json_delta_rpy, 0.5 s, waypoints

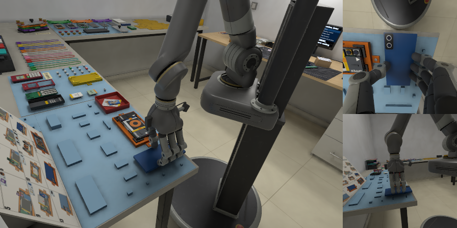R 221 382 41, -1 1 -100, -87 50 1, 52, tips 0 -37 176, 30 38 178, 0 38 178, -30 39 178. Base. Camera 47 863 534, 25 -79 -56, -92 -37 10

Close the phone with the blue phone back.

{"arm": {"position": {"x": -0.3, "y": -0.1, "z": 12.2}, "rotation": {"roll": -0.3, "pitch": 0.4, "yaw": 0.0}, "grip": 0.24, "thumb": {"thumb_x": 0.0, "thumb_y": 18.9, "thumb_z": -5.0}, "index": {"index_x": 0.0, "index_y": -9.9, "index_z": -1.9}, "middle": {"middle_x": 0.0, "middle_y": -9.8, "middle_z": -1.9}, "ring": {"ring_x": 0.0, "ring_y": -9.8, "ring_z": -1.9}}, "base": {"forward": 0.1, "left": 0.0, "turn_left": 0.0}}
